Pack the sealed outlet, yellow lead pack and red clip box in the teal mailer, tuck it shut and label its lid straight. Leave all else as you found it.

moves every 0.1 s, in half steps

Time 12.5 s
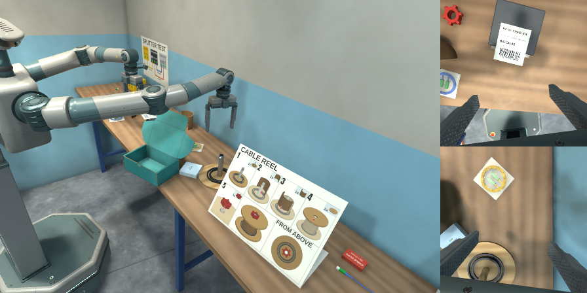C530 R511645549498600498589502546111e442593503 L388643605499600501580501440128e312587639

R439470433483472520460 L419484536506456499500
R431466427482468522484 L409482539506450499500
R432468426481466523500e502488472 L406482539504450501500
R437470429481466523500e498478474 L406482539506448502500
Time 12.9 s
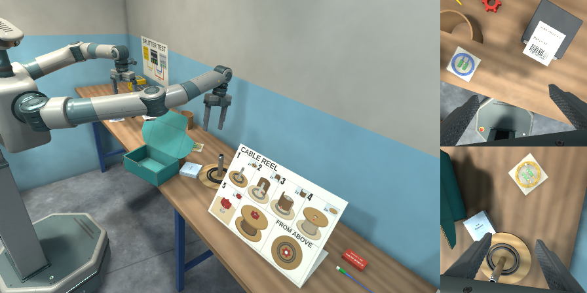C530 R502641538488599487579517559080e443592495 L374640611500600504593502463128e301585647

R441472431479466522500e497460480 L408482541506448502500
R443472435478468524500e488446489 L406482539506448502500
R444472437479468522500e488442489 L405482541506450502500
R443474435481470523500e487436491 L405482541506450502500
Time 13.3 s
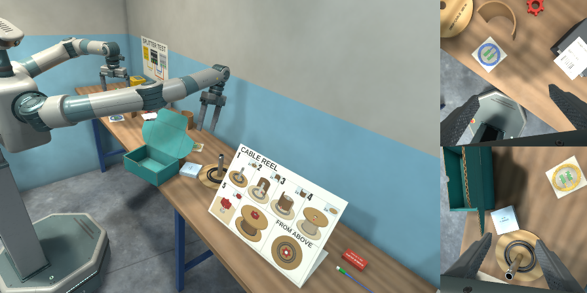C530 R493637528481594473564533570080e442584490 L360638617498600507600503491128e289581652

R435474425482472522500e485438465 L406482539506448502500
R430476419483474520500e485446445 L406482539506448502500
R442484433489482516500e489462456 L408482538506448502500
R463490459493490510500 L408482538506450502500
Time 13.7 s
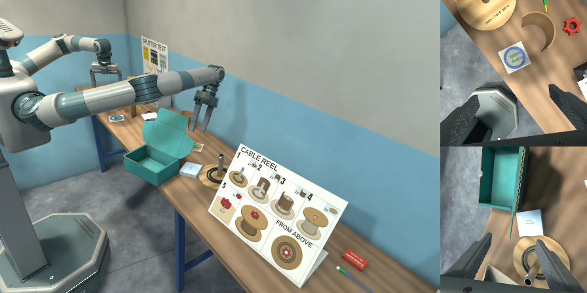C530 R484634517476590463550544574080e440575482 L346635623495599509598503520128e276578657

L406482539506450502500e413464512
L407484542504448501500e408456506
L405484541504448501500
L405482538504448501500
